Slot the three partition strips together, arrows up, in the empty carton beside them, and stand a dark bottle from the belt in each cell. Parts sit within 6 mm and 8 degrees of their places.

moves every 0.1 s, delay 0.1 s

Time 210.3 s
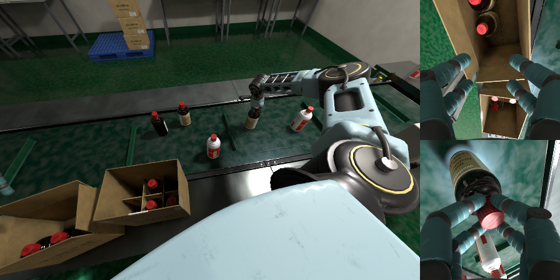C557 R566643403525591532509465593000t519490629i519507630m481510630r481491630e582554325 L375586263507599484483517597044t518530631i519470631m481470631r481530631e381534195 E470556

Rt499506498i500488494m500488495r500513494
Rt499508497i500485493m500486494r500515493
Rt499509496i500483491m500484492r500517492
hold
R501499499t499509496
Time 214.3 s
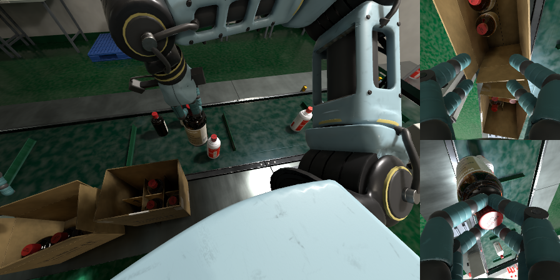C557 R483564315514592535488466593000t519492629i519504629m481507629r481493630e544512321 L375586263507598484483517597044t518530631i519470631m481470631r481530631e381534195 E470556

R449499443499495502500e437489478
R455499448499495502500e445493477
R462499456499495502500e455496478
R474499467e468499482
R483499478499498501500e478500487
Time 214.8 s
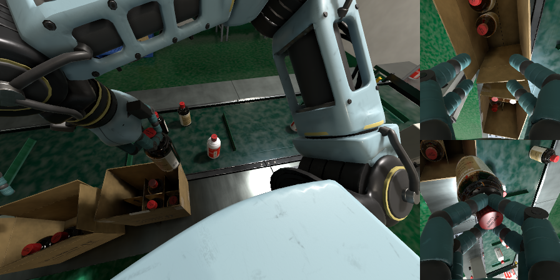C557 R463564293510593536482466592000t519492629i519504629m481507629r481493630e522508312 L375586263507599484483517597044t518530631i519470631m481470631r481530631e381534195 E470556

R492499488e488500493
Re494500497
hold
hold
hold
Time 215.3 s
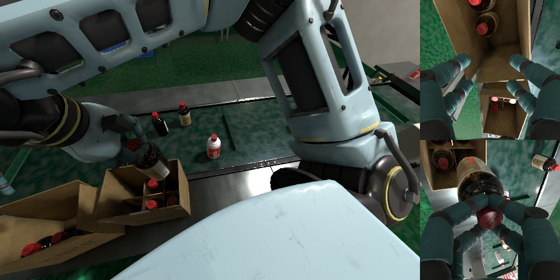C557 R459565289510593535481467593000t519492629i519504629m481507629r481493630e519508311 L375586263507599484483517597044t518530631i519470631m481470631r481530631e381534195 E470556

hold
hold
hold
hold
R503505500
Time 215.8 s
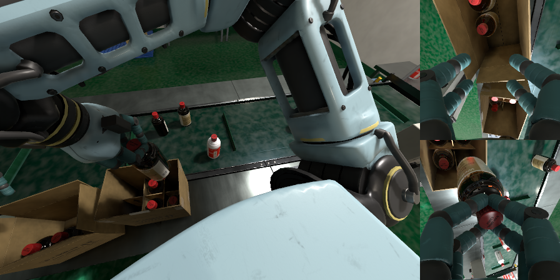C557 R459565289510593535481467593000t519492629i519504629m481507629r481493630e519509311 L375586263507599484483517597044t518530631i519470631m481470631r481530631e381534195 E470556

R504513500t499508497i500486493m500488494r500514493
R505527502
R506538503i500487493m500489495
R507547506i500487493
R508550507
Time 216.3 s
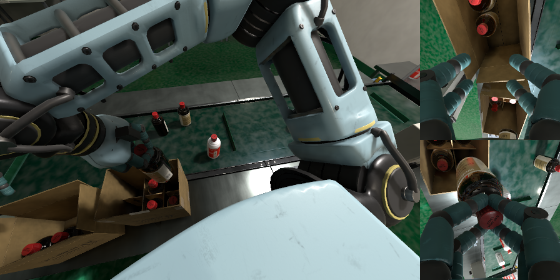C557 R460575290510593535481467592000t519492630i519504630m481507629r481493630e518513314 L375586263507599485483517597044t518530631i519470631m481470631r481530631e381534195 E470556

R508550508r500513494e496518510
R507548508e495517508
R505542506e495515506
R504535504e494514504
R503530501e493513503
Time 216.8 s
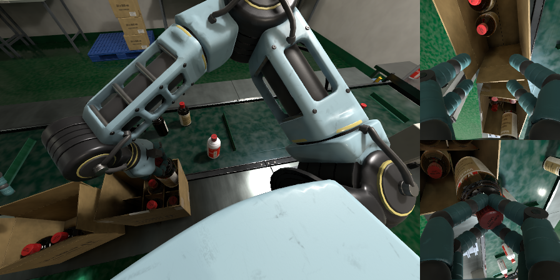C557 R462597294510593535481467593000t519492630i519505630m481507629r481493630e515520317 L375586263507599484483517597044t518530631i519470631m481470631r481530631e381534195 E470556

R502530500e492513502
R502536500e489517501
R502543500500499501500e487521501
R502551500e485525500
R501555499499499502500e484528499
